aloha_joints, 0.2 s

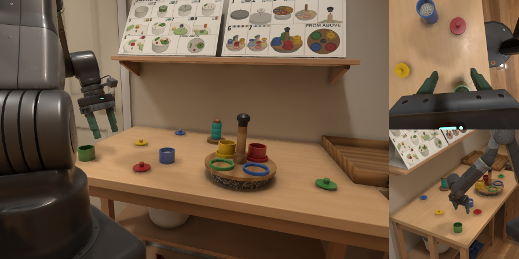R joints -61 36 98 -15 57 141, 356 304 963, 10 -26 -96, -94 -34 -1, 74. Torso joints 496. Base. Camera -36 -376 1168, 76 60 -25, 62 -78 3
[-1.063, 0.631, 1.714, -0.260, 0.994, 2.453, 0.68, 0.496, 0.000, 0.000, 0.000]

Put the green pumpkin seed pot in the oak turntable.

[-1.153, 0.672, 1.656, -0.227, 1.023, 2.519, 0.68, 0.496, 0.000, 0.000, 0.000]
